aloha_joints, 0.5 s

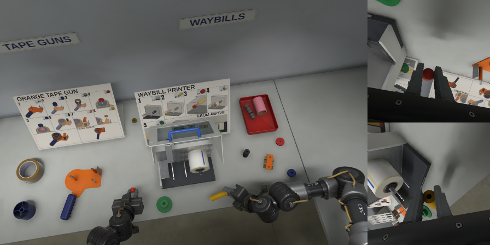R joints 42 39 -80 126 -27 -67 1, 458 -110 104, 62 30 -72, -65 -31 -69, 21. L joints 51 50 -72 102 -30 -33 91, 611 254 116, 64 -30 -71, 34 94 -9, 20. Torso joints 876. Camera 300 134 1293, 40 -16 -90, -40 -92 -2
[0.887, 0.872, -1.253, 1.782, -0.526, -0.576, 1.594, 0.18, 0.740, 0.679, -1.393, 2.191, -0.466, -1.175, 0.012, 0.19, 0.876]

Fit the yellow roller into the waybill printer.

[0.886, 0.871, -1.253, 1.777, -0.524, -0.571, 1.592, 0.00, 0.698, 0.277, -1.432, 1.920, -0.244, -1.546, 0.799, 0.00, 0.876]
